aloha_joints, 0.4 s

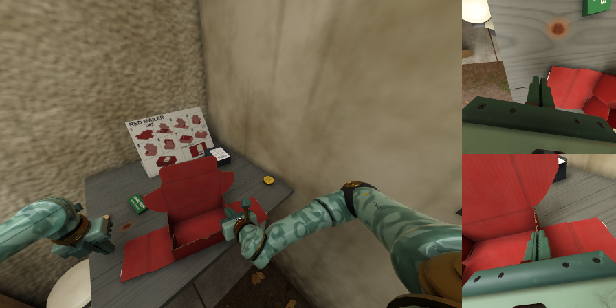R joints 61 48 -100 124 10 -94 131, 493 -188 53, 90 -2 -44, -3 -100 -2, 2. L joints 74 42 -78 89 104 -91 70, 535 203 47, 5 -18 -98, -3 -98 18, 3. Torso joints 302. Base. Head -26 34. Camera 160 -38 557, 75 -36 -56, -43 -90 0
[1.299, 0.727, -1.359, 1.552, 1.824, -1.582, 1.227, 0.03, 1.073, 0.836, -1.738, 2.157, 0.180, -1.646, 2.282, 0.02, 0.302, 0.000, 0.000, 0.000, -0.448, 0.588]

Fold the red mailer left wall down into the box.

[1.247, 0.707, -1.341, 1.503, 1.792, -1.512, 1.150, 0.06, 1.084, 0.860, -1.714, 2.198, 0.202, -1.646, 2.272, 0.00, 0.302, 0.000, 0.000, 0.000, -0.448, 0.588]
